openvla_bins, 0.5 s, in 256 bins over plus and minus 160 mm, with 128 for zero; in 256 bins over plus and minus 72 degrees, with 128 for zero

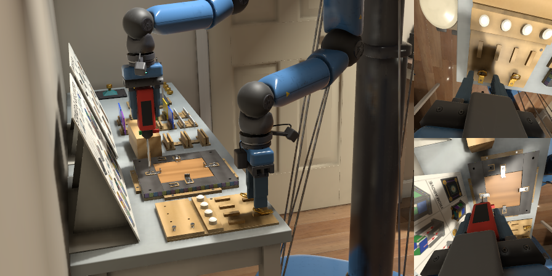R -155 -65 1427, 4 94 33, 96 -13 24, 46. L 110 130 1239, 5 94 33, -23 -31 92, 40. Base. Camera 585, -5 -94 -33

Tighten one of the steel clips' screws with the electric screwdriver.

128 135 130 128 128 128 99 128 128 128 128 128 128 108 128 128 128
